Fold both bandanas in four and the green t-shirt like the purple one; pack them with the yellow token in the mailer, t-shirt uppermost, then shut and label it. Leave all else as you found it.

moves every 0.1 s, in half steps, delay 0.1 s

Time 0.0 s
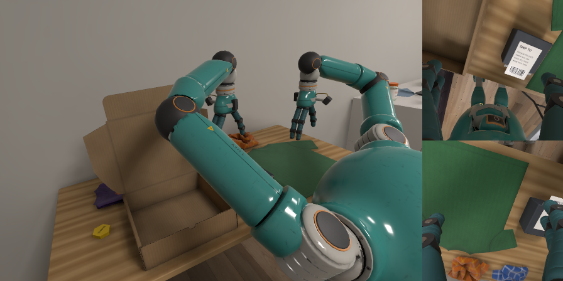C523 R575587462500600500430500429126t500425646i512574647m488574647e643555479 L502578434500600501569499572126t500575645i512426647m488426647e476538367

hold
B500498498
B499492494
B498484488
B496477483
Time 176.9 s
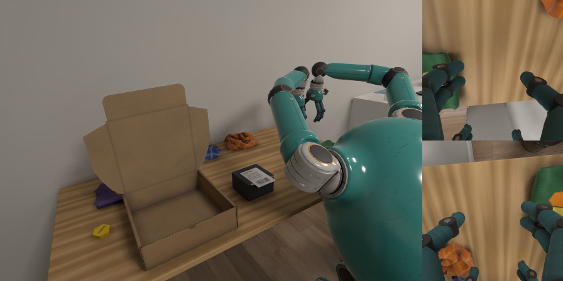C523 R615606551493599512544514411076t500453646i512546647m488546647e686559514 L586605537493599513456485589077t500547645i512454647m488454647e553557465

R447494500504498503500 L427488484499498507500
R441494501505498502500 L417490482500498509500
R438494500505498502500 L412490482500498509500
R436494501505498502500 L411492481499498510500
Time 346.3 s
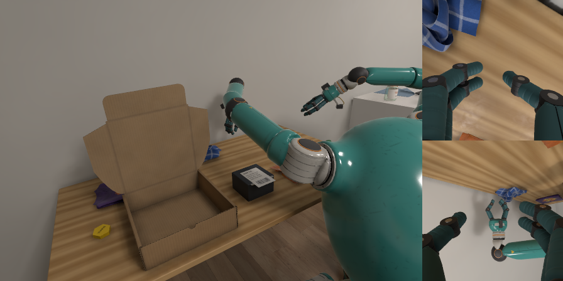C523 R598586520425559529464500407069t500456646i512543646m488543646e715561494 L511615546489599503564504577026t500522645i512479646m488479647e515566470

R501498502500500504500 L426534502499526494500
R501498502500498504500 L437536498500520496500
R503498501502498503500 L450534496502514495500
L463530495502508495500
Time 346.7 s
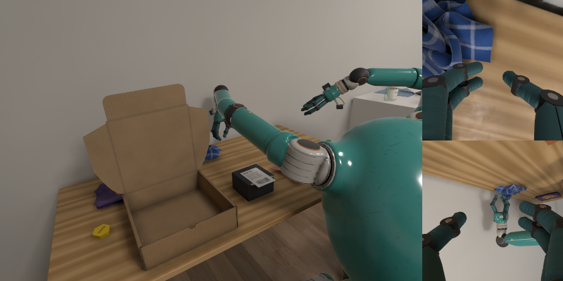C523 R598585520423557528465500406069t500456646i512543646m488543646e716562493 L497623546494600504576502565026t500522645i512479646m488479647e514572471

R500498500501500502500 L472526495500506496500
L483518498
L490512499500502500500
R502500499
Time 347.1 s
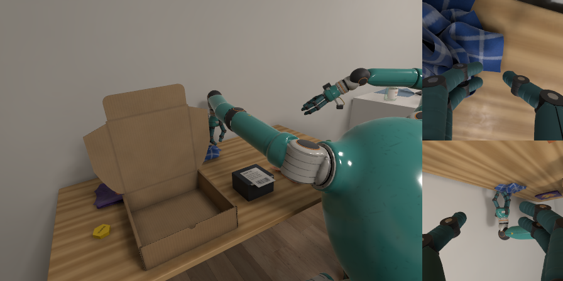C523 R598585520422556529465500406069t500456646i512543646m488543646e717562492 L491628546497600504578499562026t500522645i512479646m488479647e514576472

hold
L500500500
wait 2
L497506499m500501500
L496512497499500498500t500496499i500504499m500504499
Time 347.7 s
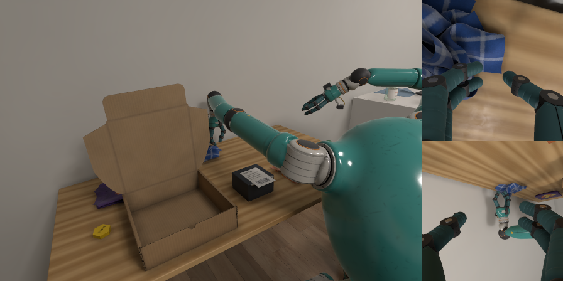C523 R598585520422556529465500406069t500456646i512543646m488543646e717562492 L491628545497600504579499562026t500522645i512479646m488479647e513576471

L496520497t500498500i500501500m500501500
L497524499t500494499i500505499m500505499
L497526499502502499500t500501501i500499501m500500501
L497524499i500499501m500499500
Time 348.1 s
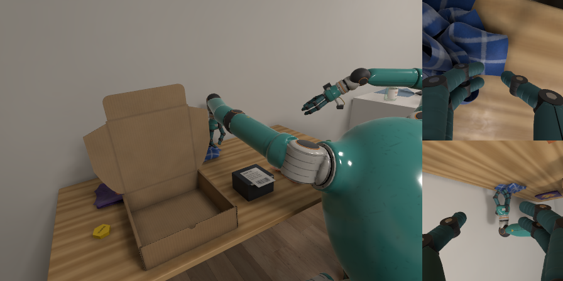C523 R598585520422556529465500406069t500456646i512543646m488543646e717562492 L490632545498600504579499562020t500519645i512481646m488482646e513578471

L499520498501500497500
L500516500
R501500502 L500510500
hold
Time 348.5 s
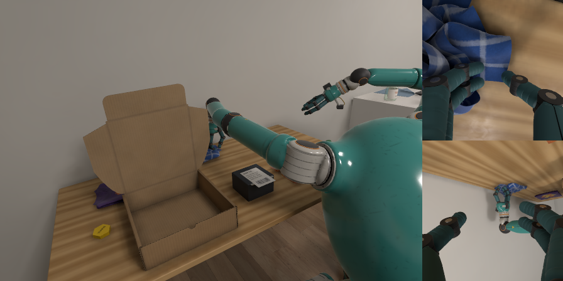C523 R598585520422556529465500406069t500456646i512543646m488543646e717562492 L490636545499600505579498561022t500521645i512481647m488481646e511581470

hold
hold
L500502500
L500508500
L500512500
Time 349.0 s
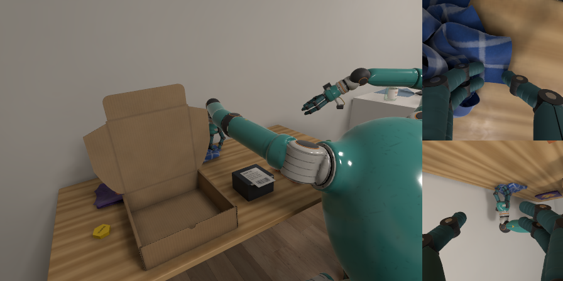C523 R598585520422556529465500406069t500456646i512543646m488543646e717562492 L490637545499600505579498561023t500521646i512481647m488481646e510581470

L500514500
L501514502
L501512502m500499501
L501510502i500499500
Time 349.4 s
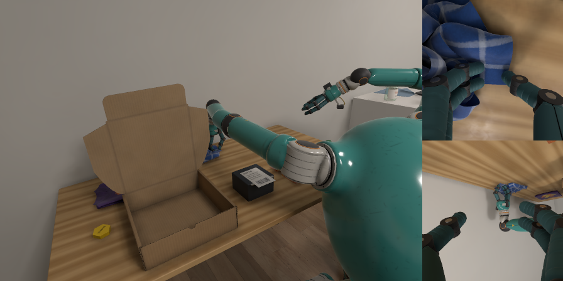C523 R598585520422556529465500406069t500456646i512543646m488543646e717562492 L490638545499600505579498561022t500521646i512481647m488482646e510582470

hold
Lm500498502
hold
L501508502
hold
Lm500497502
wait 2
Lt500495500i500505500m500504501
L497510499
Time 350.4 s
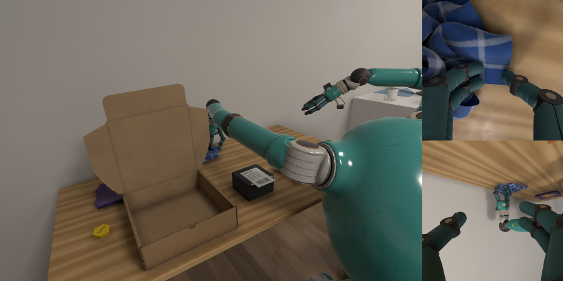C523 R598585520422556529465500406069t500456646i512543646m488543646e717562492 L490638545499600505579498561022t500521646i512481646m488481646e511581471

Lt500495500i500505500m500505500
L497508499t500495500i500505500m500504500
L497508499t500495500i500505500m500504501
Lt500495500i500505500
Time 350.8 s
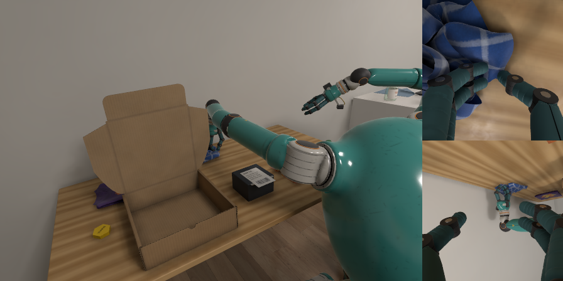C523 R598585520422556529465500406069t500456646i512543646m488543646e717562492 L489638544499600505579498561010t500514646i512487647m488487646e510581470

L497510499t500495500i500505500m500503501
L497510499t500495500i500505500m500504501
L497510499t500494500i500505500m500504501
L496510497t500494500i500505500m500504501
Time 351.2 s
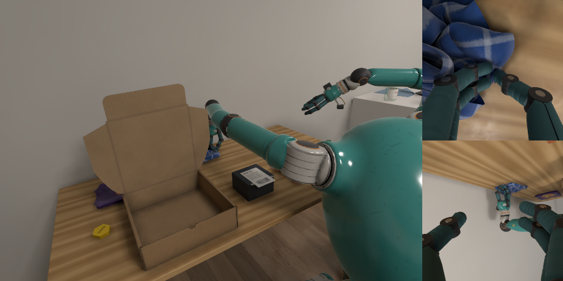C523 R598585520422556529465500406069t500456646i512543646m488543646e717562492 L489638544499600505579498561000t500509646i512492647m488492646e509581470

Lt500494500i500506500m500504501
Lt500498499i500506499m500499500
L497510499t500487493i500510495m500509496
Lt500476486i500518490m500517491
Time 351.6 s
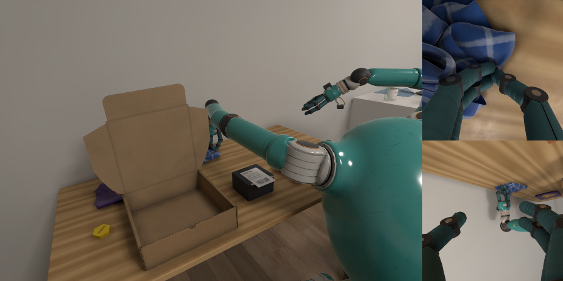C523 R598585520422556529465500406069t500456646i512543646m488543646e717562492 L489638544499600505579497561000t500507647i512496648m488494647e509581469

Lt500470481i500523487m500522488
Lm500518490
Lt500480487i500515492
Li500512493
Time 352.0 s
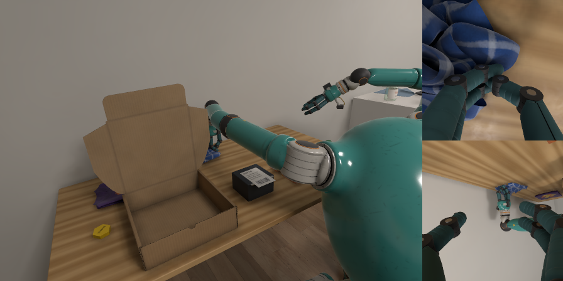C523 R598585520422556529465500406069t500456646i512543646m488543646e717562492 L488639544499600505579498561000t500495641i512505643m488503643e509582469

Lt500483488
Li500513492
Lt500483488i500514492
Lm500515492
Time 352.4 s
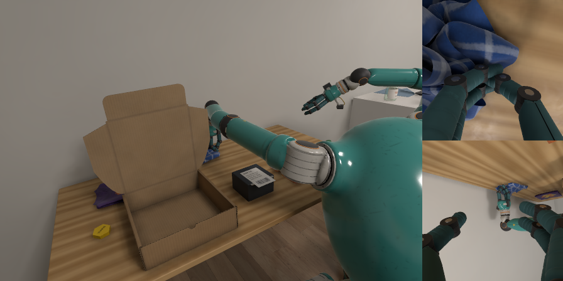C523 R598585520422556529465500406069t500456646i512543646m488543646e717562492 L488639544499600505579498561000t500494641i512505643m488503643e509582469

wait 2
L500496500t500483488i500515491
L500488500
L500482500
L500478500
